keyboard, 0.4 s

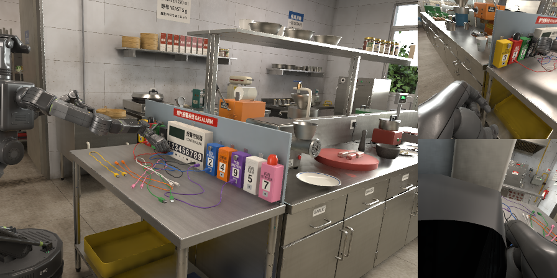R -206 491 1798, 52 86 -1, 50 -31 -80, 0, tips 16 36 106, 18 57 108, 7 45 63, -10 43 56, -22 42 50. L -789 391 2178, 22 74 -63, -95 0 -33, 13, tips 15 -27 124, 15 -66 125, 6 -44 74, -10 -41 66, -21 -39 59. Base. Camera 526, 1 21 98, 100 -6 0

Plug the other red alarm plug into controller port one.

R> d3 r1 w2 i1 e1 thumb -1 0 -1 L> a1 s1 B 0 0 -0.1
